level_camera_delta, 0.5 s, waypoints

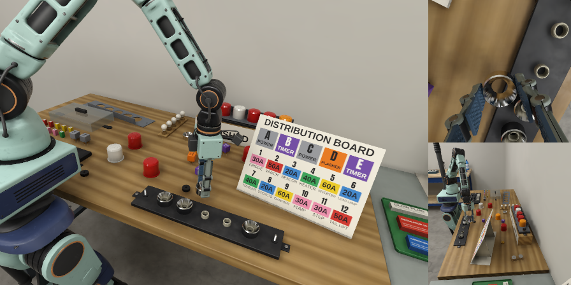R 6 487 599, -1 100 0, 21 1 -98, 45. Base. Camera 558, 4 49 87, 100 -8 0

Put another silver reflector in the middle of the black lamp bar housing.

R536500444500500500495 B500500500
